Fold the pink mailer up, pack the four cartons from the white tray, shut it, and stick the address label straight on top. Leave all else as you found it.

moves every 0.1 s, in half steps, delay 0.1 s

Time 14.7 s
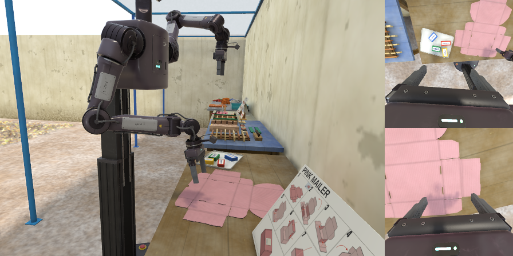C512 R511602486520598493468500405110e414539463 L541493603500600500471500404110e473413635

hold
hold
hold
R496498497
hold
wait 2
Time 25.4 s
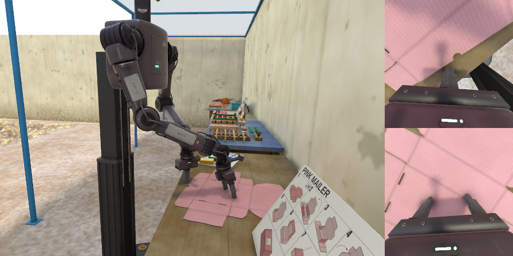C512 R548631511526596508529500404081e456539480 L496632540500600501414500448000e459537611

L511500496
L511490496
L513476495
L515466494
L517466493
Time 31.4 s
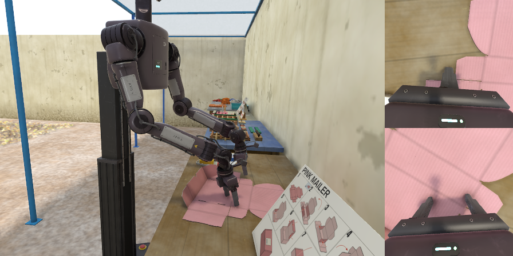C512 R547631494526596508529500404081e452540473 L577628561524597491468500405000e487539595

hold
hold
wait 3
L494510497
L490520494502500499500
L492518490
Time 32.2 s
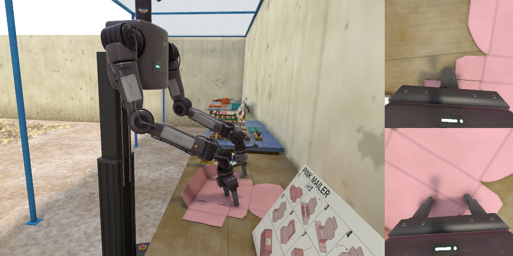C512 R547631494526596508529500404081e452540473 L576629560525597492468500405000e487539595

L497510490
L499504494
L497502495
L496502489
L493502483
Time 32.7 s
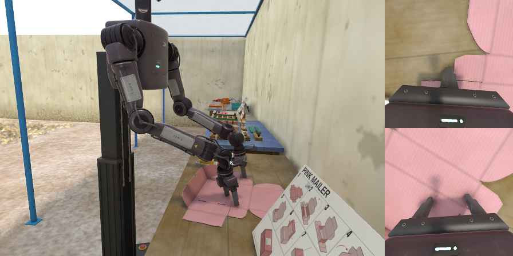C512 R547631494526596508529500404081e452540473 L576631559525596493468501405000e488539594

hold
R491518496 L495500487
L496488489
L495474487
L494468485
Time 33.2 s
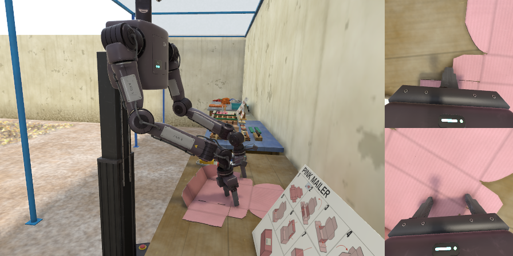C512 R547631494525596508529500404081e452540473 L576630558525597493468501405000e487539594

L493468483
L493468479
L492468477
L490472474
L488474470
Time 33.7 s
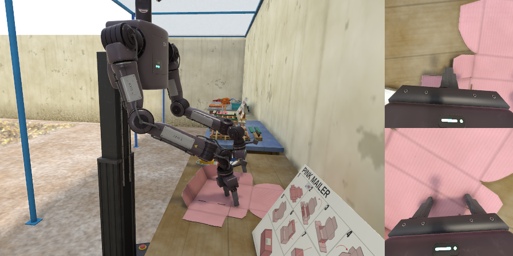C512 R547631494526596508529500404081e452540473 L575621555525597493468501405000e484540595

L485470456
L480470443
L476482433
L477494435
L478508437
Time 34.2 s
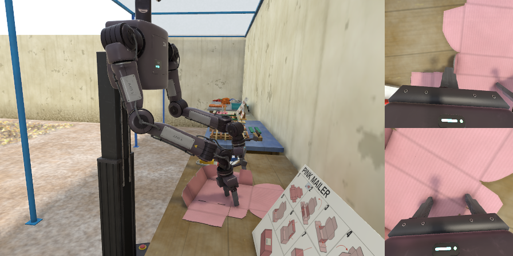C512 R547631494526596508529500404081e452540473 L570614543525597492468501405000e482541592

L479522441
L481534446
L483544452
L487554464
L491554475
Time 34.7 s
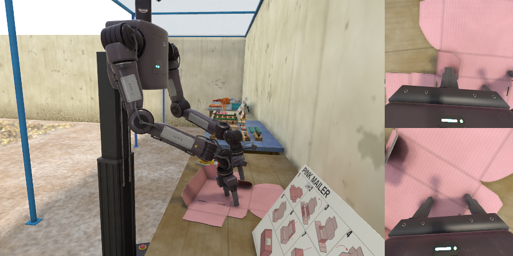C512 R547631494526596508529500404081e452540473 L565625527525597492468501405000e486540585

L495534487
L494508497
L476492511
L454482524498500501530
L442484528
